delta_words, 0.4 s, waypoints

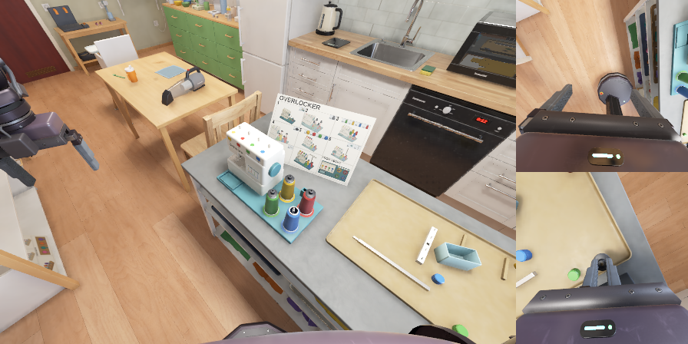R 613 659 -8, 20 98 8, 35 0 -94, 15. L -422 333 296, 0 100 -4, 92 1 38, 110. Base. Head -6 48. Camera 730, 0 75 66, 100 0 0

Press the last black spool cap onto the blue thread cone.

R left 45 up 51 away 60 ccw 12 close 15 L left 1 down 1 tipaway 0 B500500500
